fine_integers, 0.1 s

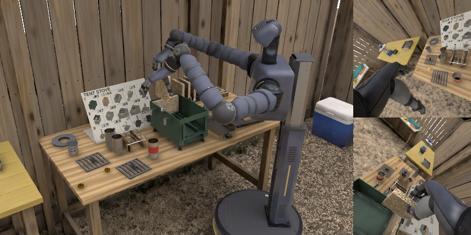R 591 -163 1104, 0 0 -100, 75 66 0, 15, tips 15 32 124, 21 62 125, 3 61 125, -13 60 122, -28 59 109. L 567 273 1174, 0 0 -100, -100 0 0, 96, tips 15 12 123, 21 -106 124, 4 -106 125, -13 -107 122, -28 -104 102. Base. Camera 383 1766 1836, 6 -89 -46, -100 -7 1
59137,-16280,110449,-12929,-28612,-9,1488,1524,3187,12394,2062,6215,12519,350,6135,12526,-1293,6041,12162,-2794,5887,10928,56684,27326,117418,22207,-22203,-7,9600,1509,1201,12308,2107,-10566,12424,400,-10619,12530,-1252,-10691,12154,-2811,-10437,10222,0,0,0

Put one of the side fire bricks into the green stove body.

56721,-11317,110256,-12828,-28651,-126,35,1334,4791,11893,2107,5355,12243,387,5625,12323,-1259,5771,12060,-2788,5883,10929,56630,27332,117391,22214,-22202,1,9600,1509,1201,12308,2107,-10565,12424,400,-10619,12530,-1252,-10691,12154,-2811,-10437,10222,-1,0,-3
